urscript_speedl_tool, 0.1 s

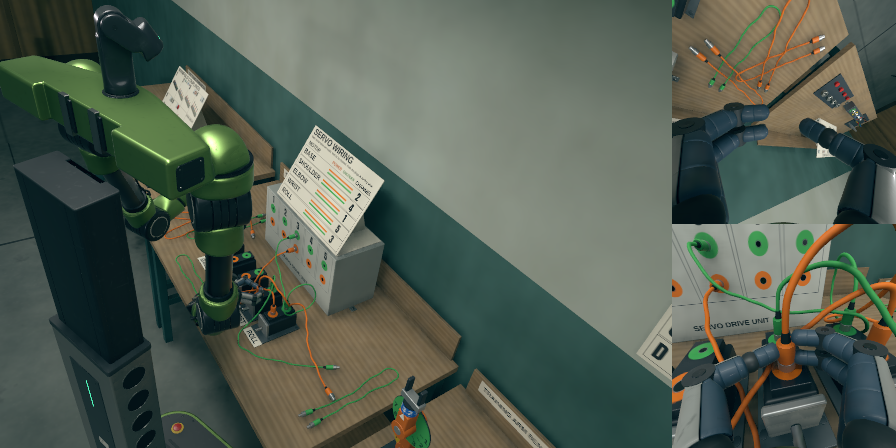R -119 1257 1295, 91 12 39, 40 -5 -92, 10, tips 0 -12 126, 12 15 130, -12 16 130. L -400 1015 1656, -14 85 51, -93 -29 24, 30, tips 0 24 129, 12 -23 131, -12 -23 131. Base. Camera 1359, 7 59 81, 99 -11 0

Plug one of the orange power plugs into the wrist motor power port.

speedl(in_tool([-0.009, 0.000, 0.001, 0.00, 0.00, 0.00]), a=5) # right
rq_move(255) # right
set_thumb([0.000, -0.080, 0.060]) # right
set_index([0.000, 0.080, 0.050]) # right
set_middle([0.000, 0.080, 0.050]) # right
speedl(in_tool([0.000, 0.000, 0.000, 0.00, 0.00, 0.00]), a=5) # left
rq_move(194) # left
set_thumb([0.000, 0.000, 0.000]) # left
set_index([0.000, 0.000, 0.000]) # left
set_middle([0.000, 0.000, 0.000]) # left
set_base([0.000, 0.000, 0.00])
